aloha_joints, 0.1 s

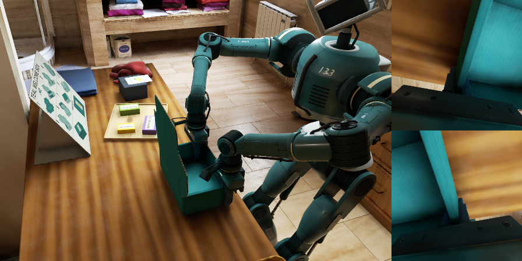R joints 93 24 -110 90 -87 72 -116, 480 -88 29, 0 0 -100, 1 -100 0, 9. L joints 100 33 -119 98 -84 66 -119, 467 153 31, 0 0 -100, 0 -100 0, 9. Torso joints 405. Base. Camera 831 822 778, -30 -78 -55, -94 34 3
[1.752, 0.575, -2.076, 1.705, -1.466, 1.155, -2.070, 0.08, 1.627, 0.415, -1.913, 1.564, -1.511, 1.256, -2.017, 0.08, 0.405, 0.000, 0.000, 0.000]

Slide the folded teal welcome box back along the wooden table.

[1.749, 0.570, -2.074, 1.698, -1.464, 1.155, -2.071, 0.01, 1.625, 0.415, -1.913, 1.561, -1.511, 1.252, -2.020, 0.00, 0.405, 0.004, -0.002, 0.000]
